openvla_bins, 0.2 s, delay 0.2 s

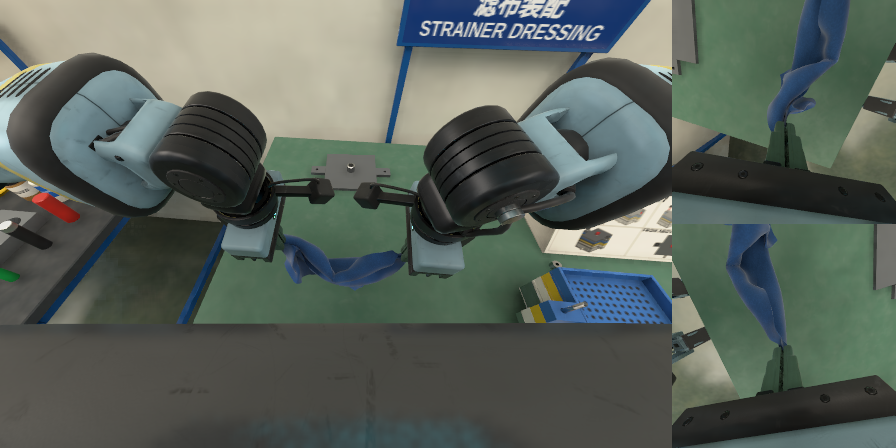R 119 48 366, 2 44 90, 9 -90 43, 2. L -98 29 378, 2 43 90, -9 90 -42, 2. Base. Head 0 54. Camera 569, 0 -58 -81

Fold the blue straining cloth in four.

129 129 134 128 128 128 7 129 129 134 126 128 128 6 128 128 128 128 128
